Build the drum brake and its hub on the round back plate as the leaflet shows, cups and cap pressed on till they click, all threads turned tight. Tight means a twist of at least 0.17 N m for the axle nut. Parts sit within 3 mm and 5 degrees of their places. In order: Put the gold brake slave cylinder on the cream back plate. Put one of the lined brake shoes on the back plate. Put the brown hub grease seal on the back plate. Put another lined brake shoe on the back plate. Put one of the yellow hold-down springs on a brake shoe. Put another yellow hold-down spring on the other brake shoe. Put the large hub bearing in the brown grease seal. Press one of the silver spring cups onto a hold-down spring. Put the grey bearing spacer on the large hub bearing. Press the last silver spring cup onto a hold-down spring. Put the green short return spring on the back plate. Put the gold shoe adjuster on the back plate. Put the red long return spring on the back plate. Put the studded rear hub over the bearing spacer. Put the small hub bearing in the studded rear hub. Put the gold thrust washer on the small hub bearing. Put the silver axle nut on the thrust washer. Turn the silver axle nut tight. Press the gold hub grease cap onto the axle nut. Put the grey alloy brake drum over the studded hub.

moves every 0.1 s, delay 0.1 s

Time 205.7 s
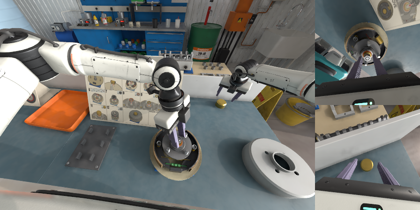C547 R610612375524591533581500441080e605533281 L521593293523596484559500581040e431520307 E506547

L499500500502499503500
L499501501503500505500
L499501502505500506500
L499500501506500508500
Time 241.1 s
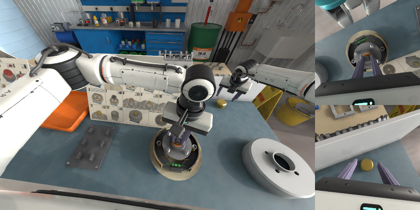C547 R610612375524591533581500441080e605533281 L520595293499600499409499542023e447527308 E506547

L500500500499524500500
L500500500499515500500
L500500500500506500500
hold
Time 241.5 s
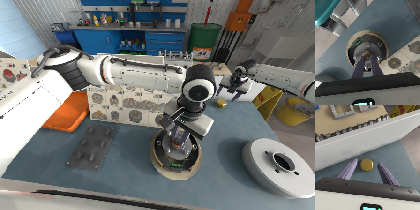C547 R610612375524591533581500441080e606533281 L520595293498600499423499564023e448527308 E506547

hold
R500506500
R500514500
R500521500
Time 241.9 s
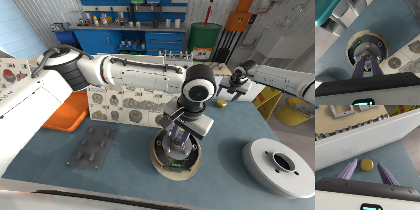C547 R610614375524591533581500441080e605533281 L520595293498600499424499565023e448527308 E506547

R500523500
R500520500
R501513500
R500507500
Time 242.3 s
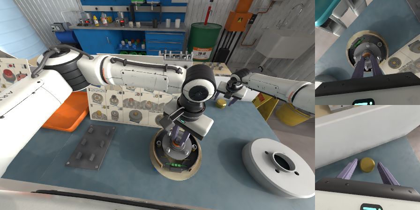C547 R610623375524591533581500441080e604538282 L520595293498600499424499565023e448527308 E506547

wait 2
R500500500500500500460 L500500500500501500513
R500500500500500500460
R500500500500500500460
hold
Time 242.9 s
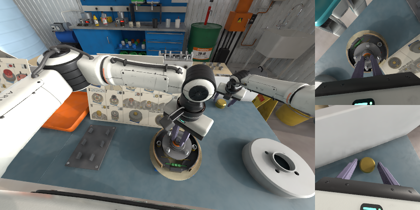C547 R610624375524591533581500441080e603539282 L520595293498600499424499565023e448527308 E506547

hold
R500500500500500500460
R500499500500500500490 L500499500
R500494500500500500490 L500494500
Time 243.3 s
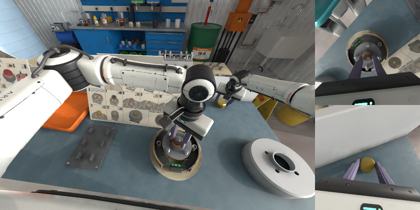C547 R610624375524591533581500442060e603539282 L520595293498600499424499566036e448527308 E506547

R500486499500500500490 L499487500
R497475497 L493480501500496500500e491488500
R493468494 L485475502500491499524e482485500
R485463488 L471476504500487500500e471485499
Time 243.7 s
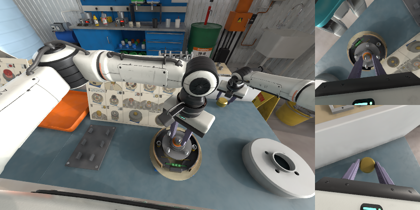C547 R609618374524591533581500441060e605536281 L519590293498600499423499564036e446525307 E506547

R479462481 L459481506500484500500
R473465475 L453487507500483500500
R469469472 L451491507500483500500
R467474470 L450494507500483501500
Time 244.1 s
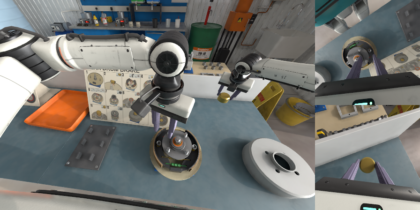C547 R601602367524591534581500442060e612525275 L503581296500600499411500545053e429520306 E506547

R465477469 L450495507500483501500e450497484
R464481468 L451496507500483500500
R463483467 L451497507499483500500
R463485466 L451498508499484501500
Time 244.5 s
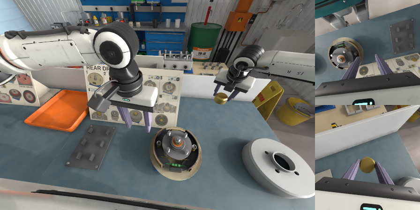C547 R586592353524591534581500442060e615519271 L481579299501600500402501520060e406520299 E506547

R463487466e495486501 L450498508500484501500
R462488466 L450498507500483501500
R462489466 L450498507500483501500
R461490466 L451499507500484501500
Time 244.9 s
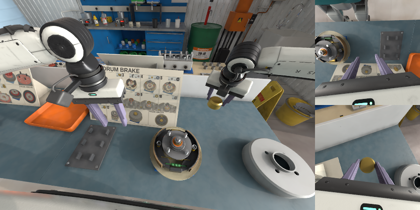C547 R570585338524591534581500442060e613513271 L459578302501600499400501494060e386523286 E506547

R461489466 L451501508500484501500
R462490465 L451504508501483501500
R462490466 L452507507501483501500
R461490466 L460511506500486501500
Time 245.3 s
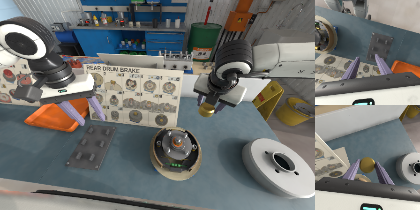C547 R553581323524591534581500442060e607509275 L438578306501600500405501469060e373526269 E506547

R461492466e470484513 L470514504500489501500
R462494466 L483514503500492501500
R461496465 L492511501500495500500
R462501466 L498507501501497500500
